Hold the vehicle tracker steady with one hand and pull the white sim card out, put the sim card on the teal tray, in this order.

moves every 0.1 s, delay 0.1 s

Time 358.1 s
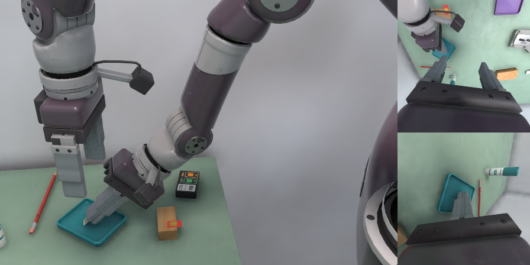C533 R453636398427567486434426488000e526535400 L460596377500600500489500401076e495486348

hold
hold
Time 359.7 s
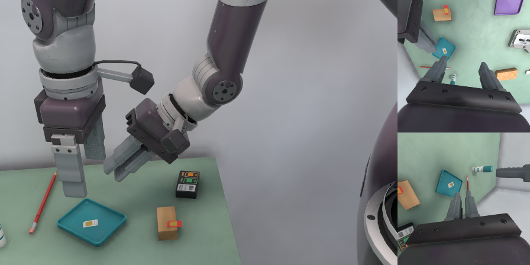C533 R464612400427567487434426489013e532510402 L460596377500600500489500401076e495486348

R505484500
R503492500
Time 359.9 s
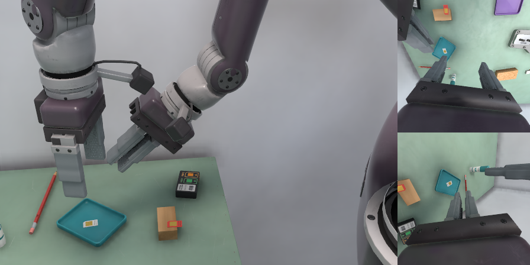C533 R466608400427567487434426489013e533505402 L460596377500600500489500401076e495486348

hold
hold
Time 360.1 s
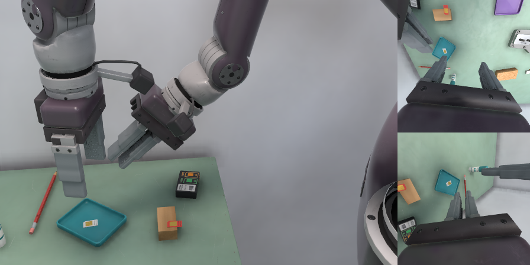C533 R466607400427567486434426489013e534504402 L460596377500600500489500401076e495486348

hold
hold
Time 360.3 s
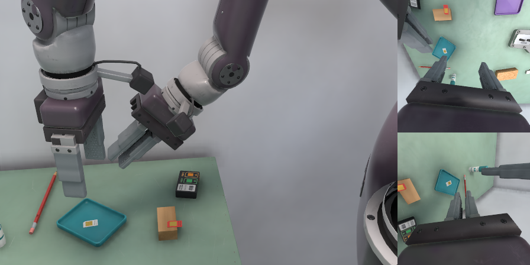C533 R466607400427567486434426489013e534504402 L460596377500600500489500401076e495486348

hold
hold
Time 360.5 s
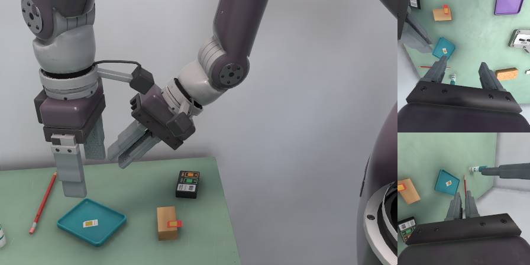C533 R466607400427567486434426489013e534504402 L460596377500600500489500401076e495486348

hold
hold
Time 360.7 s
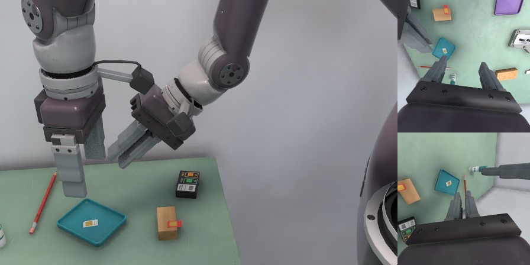C533 R466607400427567486434426489013e534504402 L460596377500600500489500401076e495486348

hold
hold
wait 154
done
